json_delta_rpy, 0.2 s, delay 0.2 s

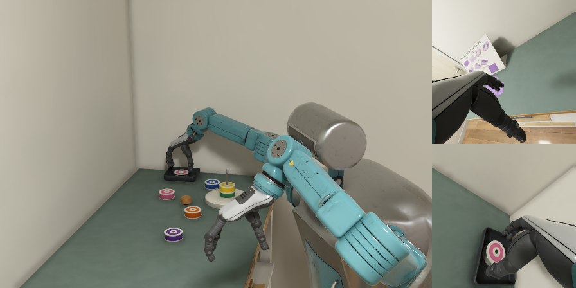R 348 -842 50, 0 -2 -100, 63 -77 1, 76, tips 15 0 124, 21 91 125, 4 91 126. L 454 149 205, 0 0 -100, -100 0 0, 96, tips 15 12 123, 21 -106 124, 4 -106 125. Base. Camera 808 1217 773, -27 -92 -29, -96 28 -1

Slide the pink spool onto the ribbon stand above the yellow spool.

{"right": {"position": {"x": 24.9, "y": 48.5, "z": -7.5}, "rotation": {"roll": 0.7, "pitch": -0.1, "yaw": -1.1}, "grip": 0.77}}
